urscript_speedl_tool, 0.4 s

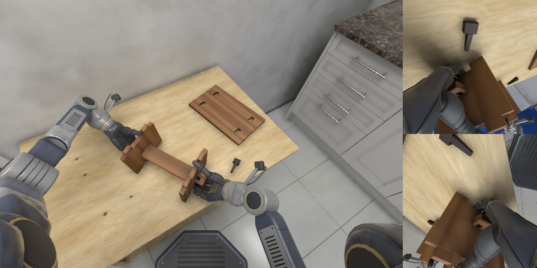R -20 603 246, -85 0 53, 1 100 1, 96, tips 15 -23 117, 21 117 118, 4 121 115, -13 118 115, -28 113 96. L -198 603 347, 88 -8 -47, -8 -100 2, 96, tips 15 23 117, 21 -117 118, 4 -120 115, -12 -118 115, -28 -114 94. Base. Head 0 57. Camera 689, 0 84 55, 100 0 0

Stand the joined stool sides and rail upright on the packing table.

speedl(in_tool([0.001, -0.007, 0.010, -0.17, 0.01, 0.00]), a=5) # right
rq_move(0) # right
set_thumb([0.000, 0.000, 0.000]) # right
set_index([0.000, 0.000, 0.000]) # right
set_middle([0.001, 0.007, -0.002]) # right
set_ring([0.000, 0.000, 0.000]) # right
set_little([0.000, 0.000, 0.000]) # right
speedl(in_tool([0.001, 0.005, 0.011, 0.17, 0.01, 0.02]), a=5) # left
rq_move(1) # left
set_thumb([0.000, 0.000, 0.000]) # left
set_index([-0.003, 0.001, -0.001]) # left
set_middle([0.001, -0.008, -0.003]) # left
set_ring([0.000, 0.000, 0.000]) # left
set_little([0.000, 0.000, 0.000]) # left
set_base([0.000, 0.000, 0.000])
set_head([0.00, 0.00])
